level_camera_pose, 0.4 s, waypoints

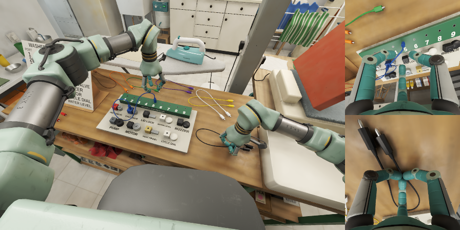R 261 588 288, 0 100 0, -92 0 -39, 4, tips 0 -10 133, 9 5 134, -8 5 134. L -95 443 529, -3 100 1, 99 3 -12, 34, tips 0 25 146, 22 -13 146, -21 -13 146. Base. Camera 1408, 0 78 63, 100 0 0
R565647322500600500408500461004t500500500i500500500m500500500 L476611382497600501599503488034t500500500i500500500m500500500 B500500500

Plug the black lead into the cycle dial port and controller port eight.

R559647319500600500401500489000t500507496i492495495m508495495 B499500500
